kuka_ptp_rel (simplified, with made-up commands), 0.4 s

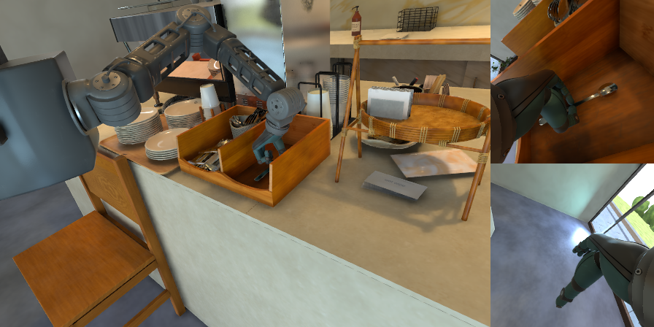R joints 123 12 -102 93 -94 78 -98, 526 67 1180, 0 0 -100, 100 0 0, 96, tips 15 -12 123, 21 106 124, 4 106 125, -13 107 122. L joints 61 135 -97 116 103 -82 -171, 57 619 917, 17 11 -98, 81 55 20, 0, tips 18 -34 107, 19 -52 108, 7 -43 69, -10 -42 61. Torso joints 345. Base. Camera 796 328 1396, -84 23 -50, 34 93 -14

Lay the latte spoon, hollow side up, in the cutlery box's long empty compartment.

L: PTP_REL {A1 0.06, A2 -0.89, A3 -1.26, A4 -0.45, A5 -0.49, A6 1.20, A7 0.17}
L: GRIP(0.5)
